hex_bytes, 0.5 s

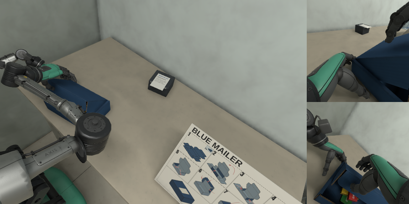R -346 607 577, 10 97 22, 39 -24 89, 52, tips 14 13 124, 21 80 125, 4 80 125, -13 81 122, -28 83 109. L -372 722 659, 40 74 -54, -82 3 -57, 96, tips 15 13 123, 21 -103 125, 4 -106 125, -13 -106 122, -28 -103 103. Base. Camera 775, 10 76 64, 99 -13 0

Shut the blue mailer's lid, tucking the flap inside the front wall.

8076B599351D8158027F280B7DC80F800800800800800800800800800800800800800800800800800800000800800800808814801800800800800800800800800800800800800
